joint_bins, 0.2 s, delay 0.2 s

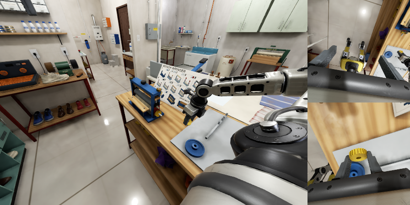R joints 52 108 -70 124 86 -62 24, 292 -454 109, 16 -3 -99, -8 -100 2, 40. L joints 151 -5 -127 43 -22 113 -138, 403 15 531, 0 0 -100, 0 -100 0, 110. Torso joints 465. Base. Head -40 34. Camera 108 -57 497, 63 -53 -56, -64 -77 0

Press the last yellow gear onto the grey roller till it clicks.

128 122 121 134 86 151 160 70 128 128 128 128 128 128 128 255 128 128 128 128 128 128
